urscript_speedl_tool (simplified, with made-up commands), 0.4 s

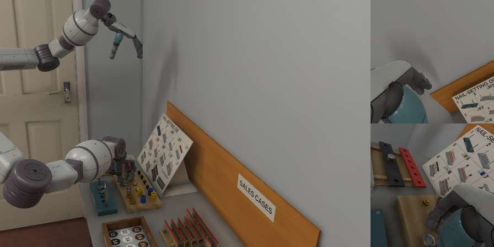R -241 825 1495, 1 100 2, 39 -3 92, 32, tips 21 32 154, 34 84 155, 9 84 155. L -279 300 1807, 0 100 0, -89 0 -45, 119, tips 22 14 152, 30 -130 154, 6 -130 154. Base. Camera 888, 2 34 94, 100 -5 0

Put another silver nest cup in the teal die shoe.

right: speedl(in_tool([-0.001, -0.001, 0.022, 0.00, 0.00, 0.00]), a=5)
right: rq_move(223)
right: set_thumb([0.001, 0.020, 0.000])
right: set_index([0.000, -0.018, 0.000])
right: set_middle([0.000, -0.021, 0.000])
left: speedl(in_tool([0.000, 0.000, 0.000, 0.00, 0.00, 0.00]), a=5)
left: rq_move(0)
left: set_thumb([0.000, 0.000, 0.000])
left: set_index([0.000, 0.000, 0.000])
left: set_middle([0.000, 0.000, 0.000])
set_base([0.000, 0.000, 0.000])
